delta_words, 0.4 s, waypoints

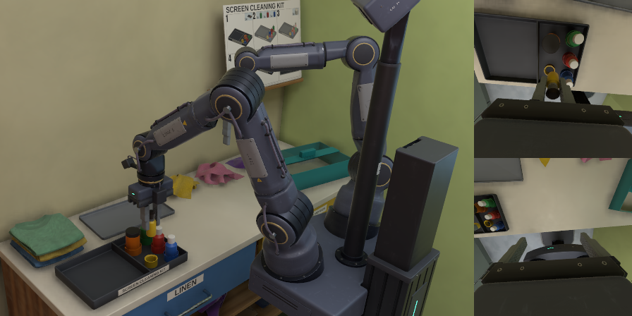R 50 562 1393, 0 100 0, 69 0 72, 110. L -177 726 1150, 0 100 0, 68 0 73, 25. Base. Camera 854, 3 41 91, 100 -7 0

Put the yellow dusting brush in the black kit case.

R right 0 tipaway 0 L right 1 down 30 near 13 tipaway 0 close 6 B500500500
